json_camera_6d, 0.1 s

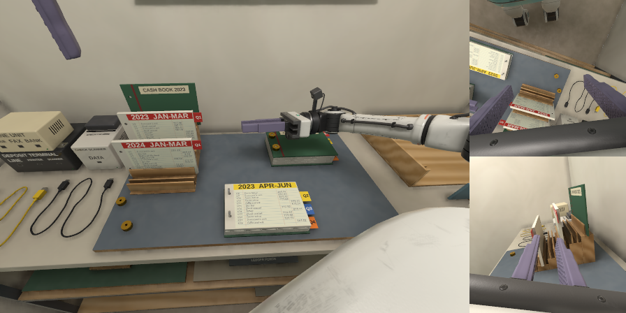R 33 -88 540, -100 6 -1, -3 -40 92, 29. L -202 -74 129, 0 72 69, -87 34 -36, 128. Base. Head -30 43. Camera 492, 0 -73 -69
{"right": {"position": [0.033, -0.088, 0.540], "rotation": [-0.051, -0.915, -0.401, -0.035, -0.399, 0.916], "gripper": 0.029}, "left": {"position": [-0.202, -0.074, 0.129], "rotation": [0.498, 0.597, -0.629, -0.867, 0.343, -0.360], "gripper": 0.128}, "base": [0.000, 0.000, 0.000], "head": [-0.520, 0.758]}

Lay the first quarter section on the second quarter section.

{"right": {"position": [-0.002, -0.099, 0.558], "rotation": [-0.018, -0.810, -0.586, -0.043, -0.585, 0.810], "gripper": 0.027}, "left": {"position": [-0.203, -0.074, 0.129], "rotation": [0.498, 0.597, -0.629, -0.867, 0.344, -0.360], "gripper": 0.128}, "base": [0.000, 0.000, 0.000], "head": [-0.518, 0.757]}
